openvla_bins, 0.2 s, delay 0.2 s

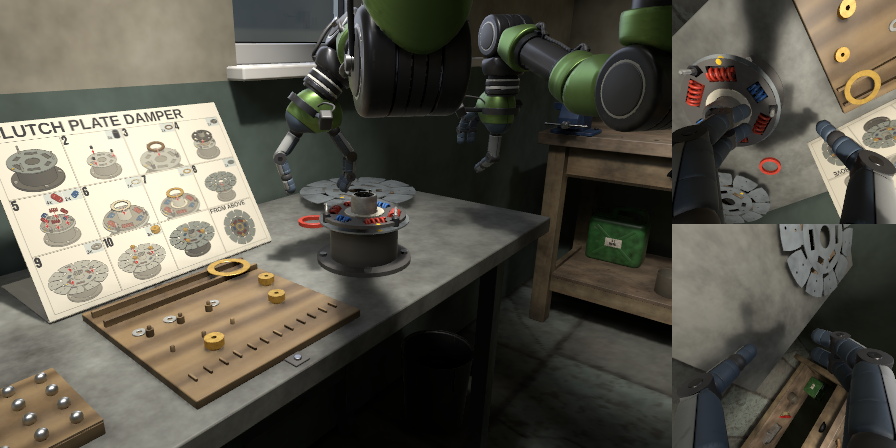R 283 -150 1054, -15 56 81, -21 -82 53, 60, tips 0 -39 145, 12 38 146, -12 38 146. L -32 -69 860, 2 95 32, -98 8 -16, 72, tips 0 45 145, 12 -44 147, -12 -44 147. Base. Camera 347, -1 -95 -32

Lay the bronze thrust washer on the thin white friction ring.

128 128 128 128 128 128 122 128 128 128 128 128 128 128 128 128 101 153 126 129 154 136 146 128 128 128 128 128 128 128 128 128 128 128 128
